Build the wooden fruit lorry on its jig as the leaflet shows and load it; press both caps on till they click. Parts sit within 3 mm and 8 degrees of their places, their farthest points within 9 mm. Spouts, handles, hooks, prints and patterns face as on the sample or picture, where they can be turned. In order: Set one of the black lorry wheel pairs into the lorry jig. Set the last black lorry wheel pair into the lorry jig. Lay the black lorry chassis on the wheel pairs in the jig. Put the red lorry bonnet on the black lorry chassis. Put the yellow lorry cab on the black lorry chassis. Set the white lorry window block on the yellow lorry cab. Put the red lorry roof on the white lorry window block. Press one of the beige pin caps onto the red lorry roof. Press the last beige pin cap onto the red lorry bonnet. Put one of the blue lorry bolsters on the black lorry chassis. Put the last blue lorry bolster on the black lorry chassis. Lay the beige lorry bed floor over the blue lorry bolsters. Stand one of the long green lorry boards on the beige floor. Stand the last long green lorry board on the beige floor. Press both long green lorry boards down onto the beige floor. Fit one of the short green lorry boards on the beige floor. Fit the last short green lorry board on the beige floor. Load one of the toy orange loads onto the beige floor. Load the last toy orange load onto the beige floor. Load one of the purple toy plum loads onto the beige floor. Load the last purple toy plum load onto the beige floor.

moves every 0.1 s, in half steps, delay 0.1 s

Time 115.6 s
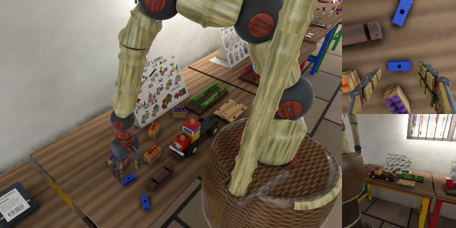C538 R466704412500600500426500433080e498535404

R503500500500500500500
hold
hold
hold
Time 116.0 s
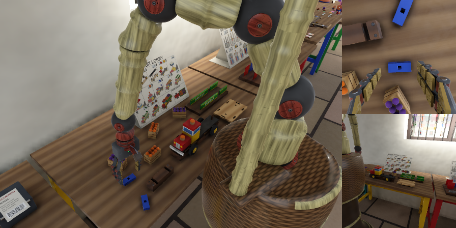C538 R466705412500600500426500433080e497536405

hold
R503502500
R501510499
R501520499
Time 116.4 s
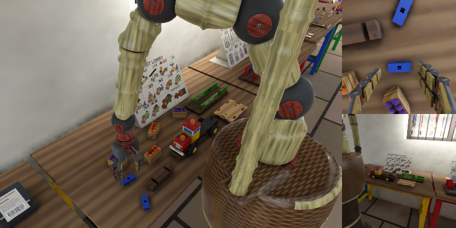C538 R466706412500600500426500433080e497536405

R501528499500498500500
R504526499
R503516500499500501470
R503506500
